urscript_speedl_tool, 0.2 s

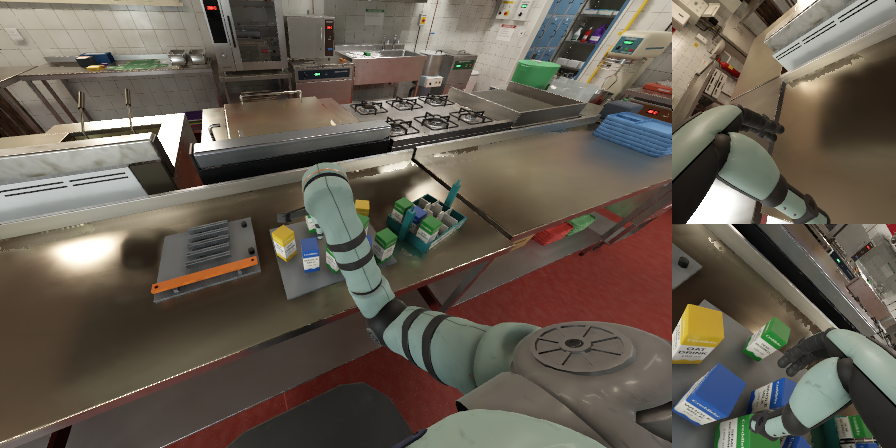R -30 395 389, 1 100 1, -11 -1 99, 53, tips 13 7 104, 18 72 105, 4 72 105. L -611 233 89, 0 100 0, 88 0 -47, 81, tips 13 10 103, 18 -89 104, 3 -90 105. Base. Head -22 41. Camera 567, 2 71 71, 100 -3 0

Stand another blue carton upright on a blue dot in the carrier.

speedl(in_tool([0.109, -0.016, 0.107, -0.02, -0.02, -0.34]), a=5) # right
rq_move(87) # right
set_thumb([0.000, 0.000, 0.000]) # right
set_index([0.000, 0.000, 0.000]) # right
set_middle([0.000, 0.000, 0.000]) # right
speedl(in_tool([0.000, 0.000, 0.000, 0.00, 0.00, 0.00]), a=5) # left
rq_move(0) # left
set_thumb([0.000, 0.000, 0.000]) # left
set_index([0.000, 0.000, 0.000]) # left
set_middle([0.000, 0.000, 0.000]) # left
set_base([0.000, 0.000, 0.00])
set_head([0.00, 0.00])
